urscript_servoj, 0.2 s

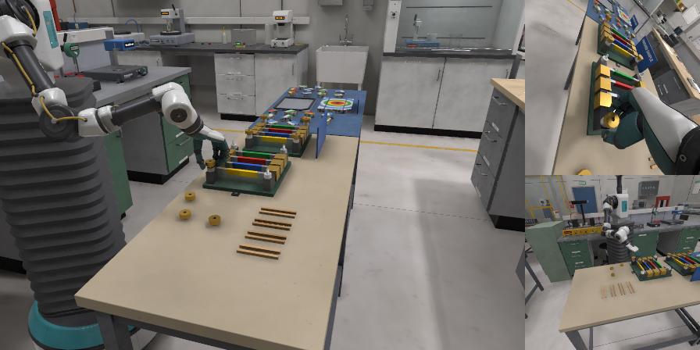R joints 20 28 87 48 -77 -36, 518 -351 932, 0 -1 -100, 82 57 0, 35, tips 15 22 124, 21 71 126, 4 71 125, -12 72 122, -28 74 109. Torso joints 459. Base. Camera 447 -1401 1381, 20 88 -43, 97 -23 -1
servoj([0.3495, 0.4903, 1.5145, 0.8464, -1.3403, -0.6255])
rq_move(163)
set_thumb([0.015, 0.022, 0.124])
set_index([0.021, 0.071, 0.126])
set_middle([0.004, 0.071, 0.125])
set_ring([-0.012, 0.072, 0.122])
set_little([-0.028, 0.074, 0.109])
set_torso([0.459])
set_base([0.000, 0.000, 0.0000])

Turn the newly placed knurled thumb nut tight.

servoj([0.5100, 0.4954, 1.2912, 1.0225, -1.5354, -1.0778])
set_thumb([0.015, 0.021, 0.124])
set_middle([0.004, 0.072, 0.125])
set_base([0.000, 0.000, -0.0001])
